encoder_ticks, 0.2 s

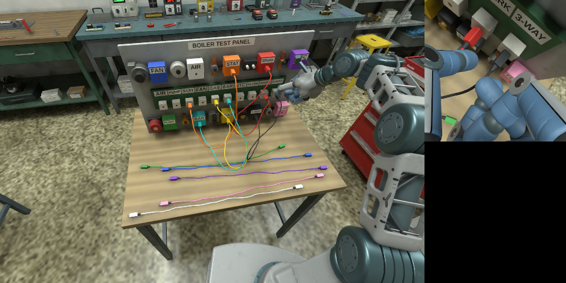R joints 61 -57 33 67 -37 43 104, 716 -25 223, 48 41 -77, 35 -90 -26, 6, tips 0 -39 157, -23 0 98, 0 -14 135, -1 0 151. Torso joints 589. Base. Head 9 50. Camera 17 175 697, 64 10 -76, 15 -99 0
2745,1398,2429,2811,1625,2534,3231,6,0,-39,157,-23,0,98,0,-14,135,-1,0,151,589,0,0,2048,2149,2611

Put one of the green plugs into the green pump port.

2835,1289,2342,2898,1639,2534,3236,11,0,-39,157,-23,0,98,0,-10,140,2,0,148,589,0,0,2048,2148,2611
